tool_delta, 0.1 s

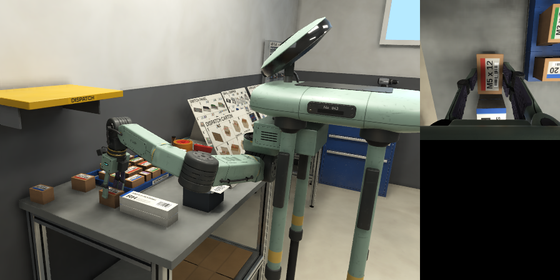R -335 501 1109, -18 98 10, 51 0 86, 47. Base. Camera 553, 1 26 97, 100 -4 0

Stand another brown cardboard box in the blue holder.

R507501475500500500492 B500500500
